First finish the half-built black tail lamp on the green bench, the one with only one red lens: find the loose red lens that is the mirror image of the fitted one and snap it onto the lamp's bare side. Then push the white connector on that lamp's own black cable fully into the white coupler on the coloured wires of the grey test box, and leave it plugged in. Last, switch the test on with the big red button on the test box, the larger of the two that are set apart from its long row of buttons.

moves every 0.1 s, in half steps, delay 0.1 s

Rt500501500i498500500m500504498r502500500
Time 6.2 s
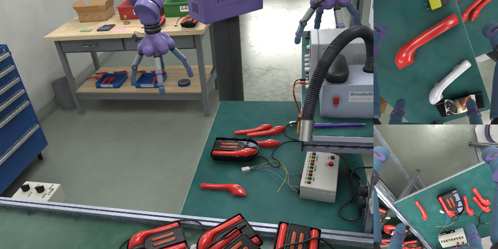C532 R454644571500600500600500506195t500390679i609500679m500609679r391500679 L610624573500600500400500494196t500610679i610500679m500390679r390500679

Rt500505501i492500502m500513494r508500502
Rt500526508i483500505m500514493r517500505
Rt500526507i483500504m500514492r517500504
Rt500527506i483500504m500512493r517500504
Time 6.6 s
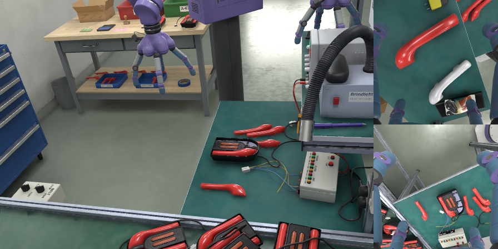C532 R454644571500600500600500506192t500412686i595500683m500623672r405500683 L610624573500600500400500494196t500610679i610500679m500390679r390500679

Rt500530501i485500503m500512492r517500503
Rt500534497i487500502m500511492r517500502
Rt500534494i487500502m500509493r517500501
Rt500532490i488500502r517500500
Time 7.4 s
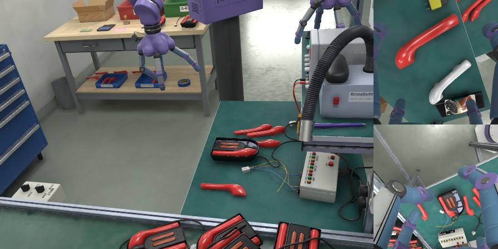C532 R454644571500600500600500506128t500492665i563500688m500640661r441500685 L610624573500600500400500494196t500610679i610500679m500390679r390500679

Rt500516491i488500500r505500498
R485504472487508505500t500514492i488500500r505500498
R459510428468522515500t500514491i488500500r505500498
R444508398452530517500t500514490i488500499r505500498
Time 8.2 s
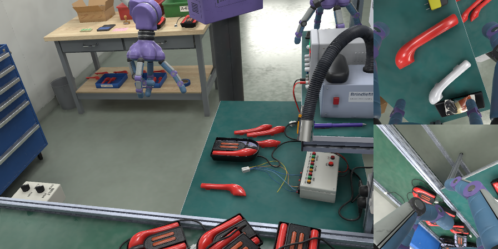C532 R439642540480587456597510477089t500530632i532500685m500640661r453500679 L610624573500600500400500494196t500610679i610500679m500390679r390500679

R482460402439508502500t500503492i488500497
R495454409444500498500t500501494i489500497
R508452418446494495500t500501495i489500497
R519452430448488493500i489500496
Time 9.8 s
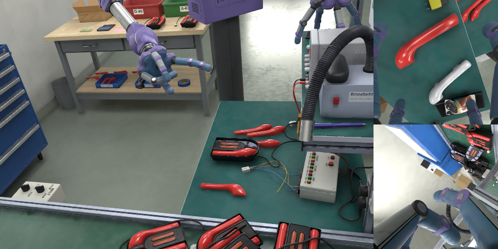C532 R469627511537531412593485534085t500535622i508500677m500640661r453500679 L610624573500600500400500494196t500610679i610500679m500390679r390500679

R521546526512480505500
R517560534515480510500
R507564535515482514500t500500501
R487516505498496502500t500499500
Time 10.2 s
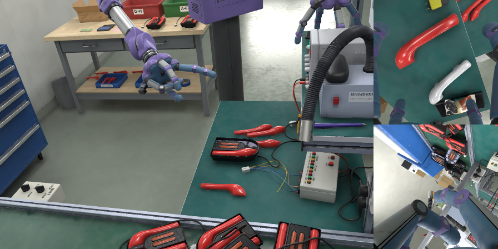C532 R473640518546541422588487545085t500534622i508500677m500640661r453500679 L610624573500600500400500494196t500610679i610500679m500390679r390500679

R469458471479514490500t500500499
R458440462473522487500
R451454467479524490500
R447464470481526492500
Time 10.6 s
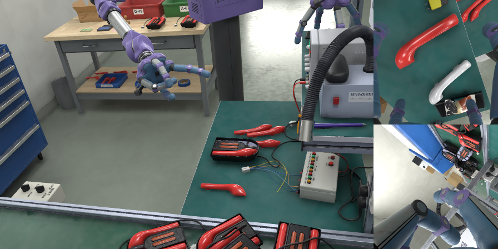C532 R464630511538526411593487536085t500535621i508500677m500640661r453500679 L610624573500600500400500494196t500610679i610500679m500390679r390500679

R434470473482530494500t500500501
R426476476484534494500
R413492481492540497500
R409510489498542502500
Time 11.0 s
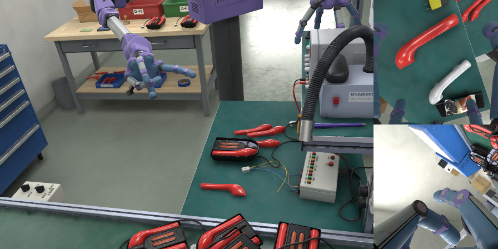C532 R448625506516516403598486514085t500534622i508500677m500640661r453500679 L610624573500600500400500494196t500610679i610500679m500390679r390500679

R421544504506536501500
R440580518511528495500
R457602528515522493500
R463604530517520494500
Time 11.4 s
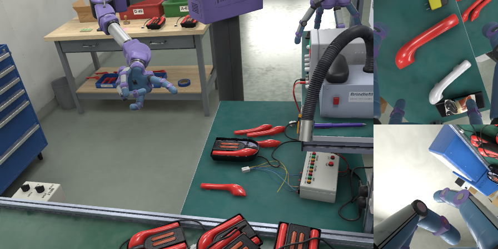C532 R433640509495523403598484492085t500535622i508500677m500640661r453500679 L610624573500600500400500494196t500610679i610500679m500390679r390500679

R439576510513526493500
R401544484507534493500
R388544475509538489500
R396564479513540487500
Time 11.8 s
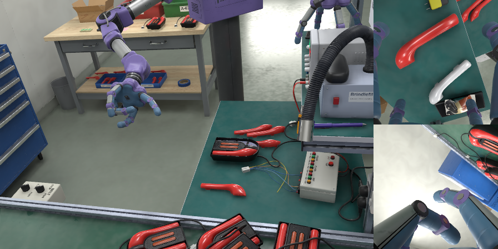C532 R415653508476531408593479469085t500535622i508500677m500640661r453500679 L610624573500600500400500494196t500610679i610500679m500390679r390500679

R429592485520536484500
R467616487526530479500
R511622489530522477500
R547616493530512479500
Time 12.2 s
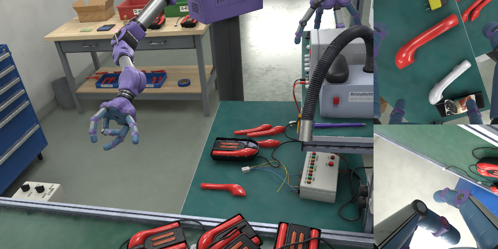C532 R406677506464552422580474446085t500535622i508500677m500640661r453500679 L610624573500600500400500494196t500610679i610500679m500390679r390500679

R575602494528504481500
R591590493526498481500
R605576493524494480500
R613566493524492482500
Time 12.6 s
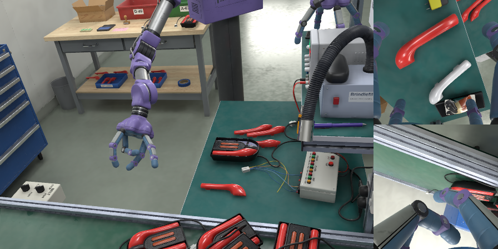C532 R425697505474570434577473442085t500535622i508500677m500640661r453500679 L610624573500600500400500494196t500610679i610500679m500390679r390500679

R619554496522488484500
R621546496520486484500
R625536499518484484500
R629528499516482485500
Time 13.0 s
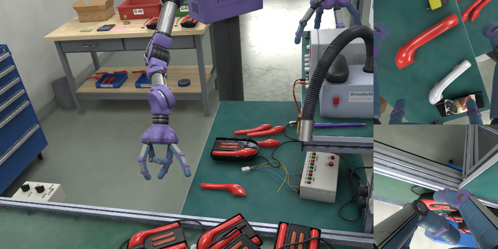C532 R451708503490582443579472446085t500534622i508500677m500640661r453500679 L610624573500600500400500494196t500610679i610500679m500390679r390500679

R629520501516480485500
R630512503516480485500
R630506507513480487500
R630502509511478487500
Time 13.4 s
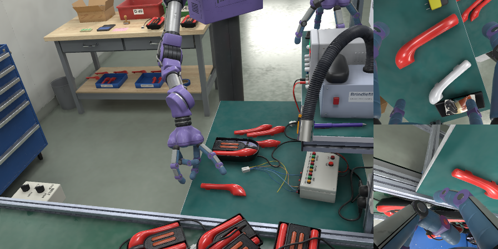C532 R480711504506587451584469455085t500535622i508500677m500640661r453500679 L610624573500600500400500494196t500610679i610500679m500390679r390500679

R630496511511478487500
R625490513511478489500
R588490509507484491500
R534496503
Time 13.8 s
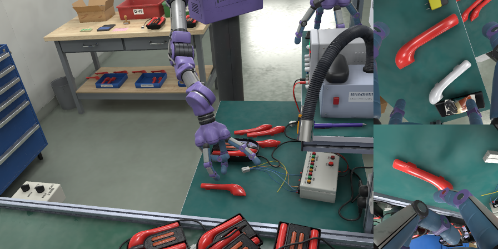C532 R505710505520589459587465465085t500535622i508500677m500640661r453500679 L610624573500600500400500494196t500610679i610500679m500390679r390500679

hold
R498500500
R500500500
R502514498t500500501
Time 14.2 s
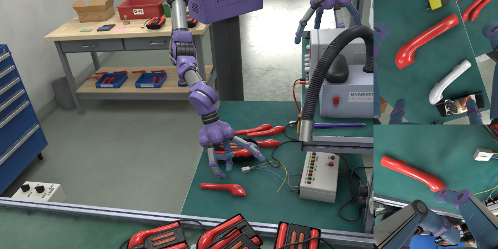C532 R506710506521589459587464465085t500535622i508500677m500640661r453500679 L610624573500600500400500494196t500610679i610500679m500390679r390500679

R506534497t500500503
R511544495t500500501
R509544495t500500498
R505536494
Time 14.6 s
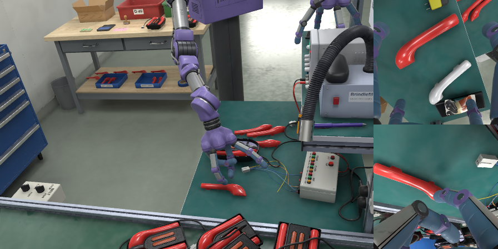C532 R508718505521589460587464465085t500535623i508500677m500640661r453500679 L610624573500600500400500494196t500610679i610500679m500390679r390500679

R504530498
R502526500
R500524500t500500502
R500516500t500500503
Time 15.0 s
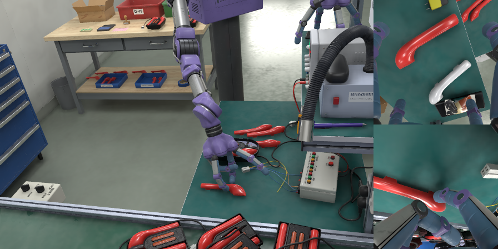C532 R508724504521589459587464465085t500535622i508500677m500640661r453500679 L610624573500600500400500494196t500610679i610500679m500390679r390500679

Rt500500501
R500502500500498502500t500500498
Ri501500501
R498502500500500500500i502499501
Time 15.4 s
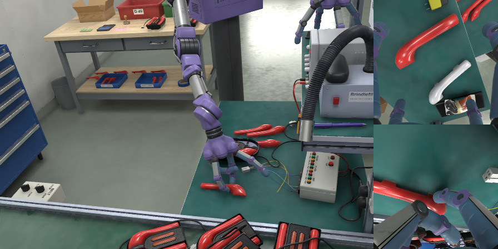C532 R508725504520589460587465466085t500535622i506500677m500640661r453500679 L610624573500600500400500494196t500610679i610500679m500390679r390500679

Ri503499502
Rt500500502r504500501
Rt500500503i495499497
Rt500500501i492499495
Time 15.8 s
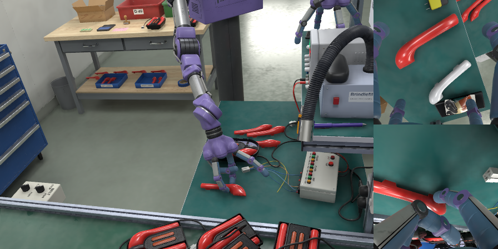C532 R508725504521589459587464466085t500535624i506500677m500640661r455500680 L610624573500600500400500494196t500610679i610500679m500390679r390500679

Rt500500498r504500501
R502498500r504500501
Rr504500501
Rr504500501
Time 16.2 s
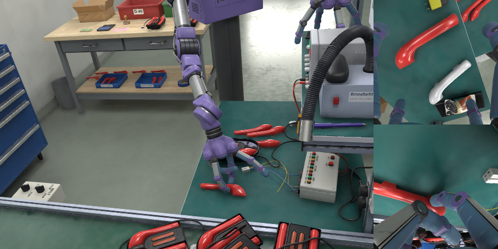C532 R508725504521589459587464466085t500535622i499500673m500640661r459500681 L610624573500600500400500494196t500610679i610500679m500390679r390500679

Rt500500502r504500501
Rt500500503
Rt500500502i498500499r504500501
Rt500500499i496500498r505500500
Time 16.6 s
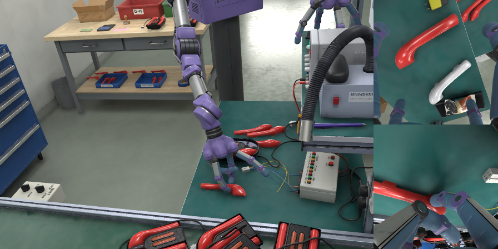C532 R508725504521589459587464466085t500535624i499500673m500640661r461500683 L610624573500600500400500494196t500610679i610500679m500390679r390500679

Rt500500498i495499497
Ri495499496
R500500500
R500482500t500500501
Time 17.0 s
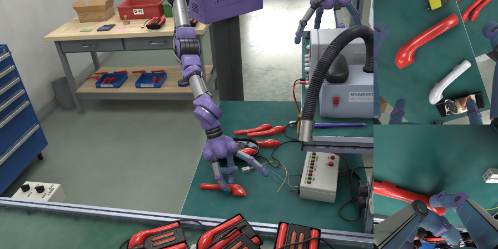C532 R508725504521589459587464466085t500535622i498499671m500640661r461500683 L610624573500600500400500494196t500610679i610500679m500390679r390500679

R500460500t500500503
R500444500
R502440500
R503444508
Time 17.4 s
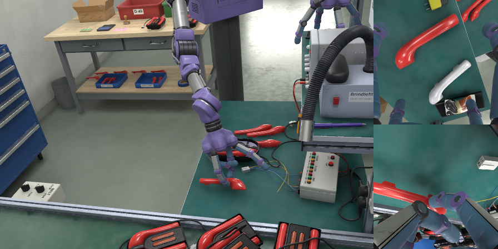C532 R508715504520589459587464466085t500535625i497499671m500640661r461500684 L610624573500600500400500494196t500610679i610500679m500390679r390500679

R506452519
R512464537
R520476558
R526486579502502500500
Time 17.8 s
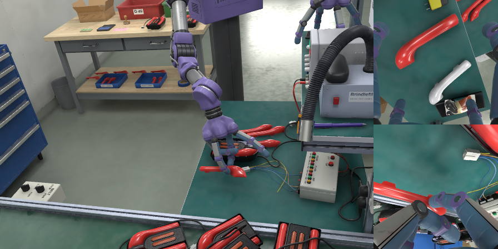C532 R511706512520589459587464466085t500535625i497499671m500640661r461500684 L610624573500600500400500494196t500610679i610500679m500390679r390500679

R529494589
R531498594
R533498596
R533498596502502498500
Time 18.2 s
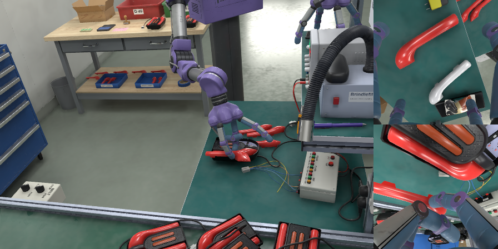C532 R518705532520589459587465465085t500535625i497499671m500640661r461500684 L610624573500600500400500494196t500610679i610500679m500390679r390500679

R533498596
R531498596
R531498594502500500500
R528500581
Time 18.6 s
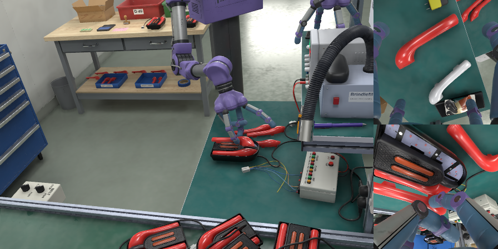C532 R524704552519589458586464464085t500535625i497499671m500640661r461500684 L610624573500600500400500494196t500610679i610500679m500390679r390500679

R524506565
R514518540502500500500
R506528517
R502522502
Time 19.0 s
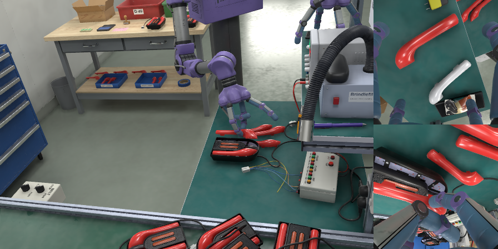C532 R528707561519589459586464463085t500535625i497499671m500640661r461500684 L610624573500600500400500494196t500610679i610500679m500390679r390500679

hold
hold
hold
R500508502500504500500
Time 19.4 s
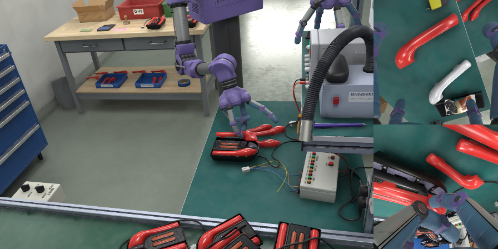C532 R528708561519589459586465463085t500535625i497499671m500640661r461500684 L610624573500600500400500494196t500610679i610500679m500390679r390500679

R502518504500508500500
R502520504
R500514502500504500500
R500512500
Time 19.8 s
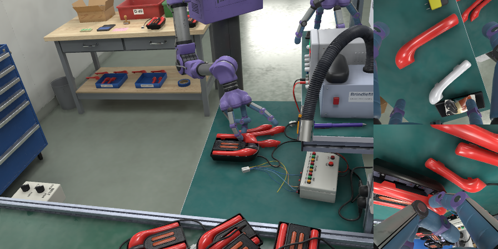C532 R528712562518589459584465460085t500535625i497499671m500640661r461500684 L610624573500600500400500494196t500610679i610500679m500390679r390500679

R500512500500500500500
hold
R500502500
hold
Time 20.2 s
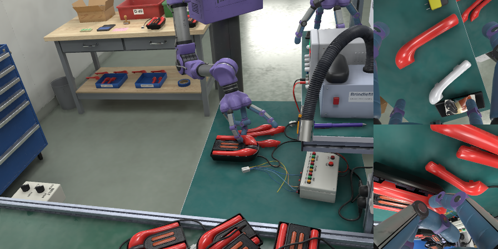C532 R528713562518589459584465460085t500535625i497499671m500640661r461500684 L610624573500600500400500494196t500610679i610500679m500390679r390500679

hold
Rt500499497i496500497
Ri495500497
hold
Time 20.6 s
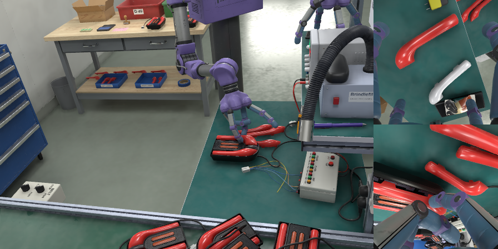C532 R528713562518589459584465460086t500534622i497499671m500640661r461500684 L610624573500600500400500494196t500610679i610500679m500390679r390500679

hold
Ri507500502r501500500
hold
Ri507500502
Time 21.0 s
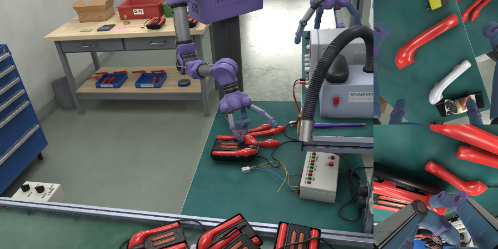C532 R528713562518589459584465460086t500534622i501499672m500640661r461500684 L610624573500600500400500494196t500610679i610500679m500390679r390500679

Ri507500501r498500499
Ri507501501r494500499
Ri507501501r493500499
Ri507501501r493500499
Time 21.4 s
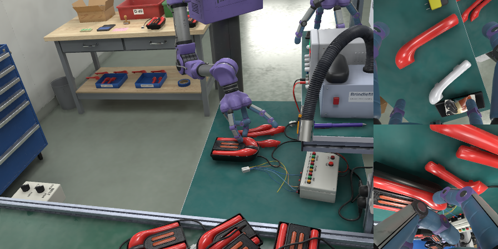C532 R528713562518589459584465460086t500534622i509500673m500640661r457500683 L610624573500600500400500494196t500610679i610500679m500390679r390500679

Ri507500501r496500499
Ri507500501r499500498
Ri507500500r501500498
Ri507500500r502500498
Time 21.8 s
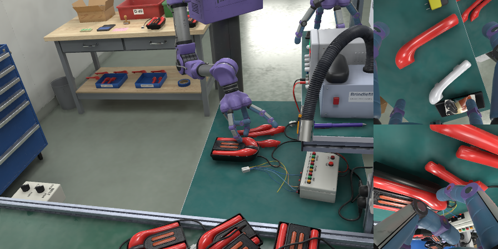C532 R528713562518589459584465460086t500534622i517500674m500640661r454500680 L610624573500600500400500494196t500610679i610500679m500390679r390500679

Ri508500501
R500498500i510500502r500500499
R500486500i510500503
R498472498502500502500i511500503
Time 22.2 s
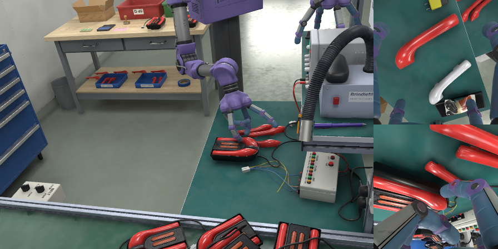C532 R528712562517589459584465460086t500534622i528500676m500640661r456500679 L610624573500600500400500494196t500610679i610500679m500390679r390500679

R493470489508496505500i511500502
R486478478517492508500i510500502
R479488468527488513500i511500501
R472492459534484518500i509500501
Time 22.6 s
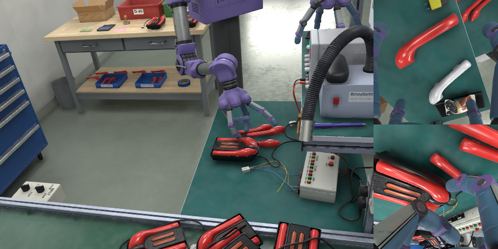C532 R525708558514594470588474461086t500534622i541500678m500640661r455500679 L610624573500600500400500494196t500610679i610500679m500390679r390500679

R470492455536482520500
R470492455536482520500
R476492463532484517500
R479494472525488513500i501500500
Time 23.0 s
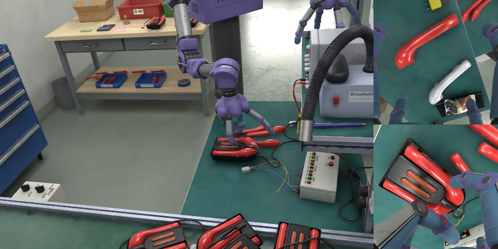C532 R519706550504600497595495469086t500534622i546500679m500640661r455500679 L610624573500600500400500494196t500610679i610500679m500390679r390500679

R487496485513492507500
hold
hold
Rr505500500
